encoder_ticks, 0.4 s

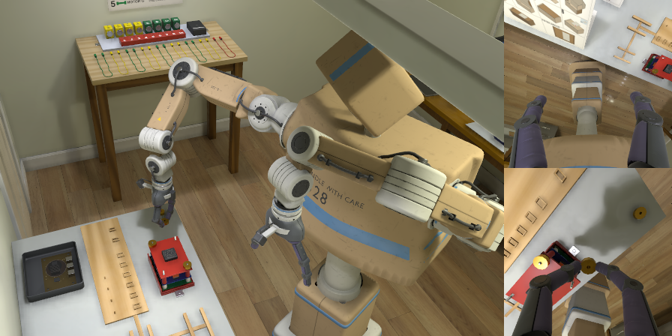R joints 26 92 -67 107 -50 -10 -97, 189 -541 930, 1 0 -100, -95 -32 -1, 19, tips 0 -17 145, 0 18 146. L joints 129 -12 -95 91 -75 38 -74, 284 -20 1233, 0 0 -100, 0 -100 0, 126, tips 0 75 146, 0 -74 147. Torso joints 661. Base. Camera 915 409 2095, -60 -50 -62, -67 74 5
2349,3098,1285,3268,1484,1939,949,19,0,-17,145,0,18,146,3515,1914,964,3079,1195,2478,1202,126,0,75,146,0,-74,147,661,0,0,2048

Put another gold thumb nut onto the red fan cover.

2466,2950,1359,3291,1248,1870,687,4,0,-8,142,0,2,140,3515,1914,964,3079,1195,2477,1203,126,0,75,146,0,-74,147,661,0,0,2048
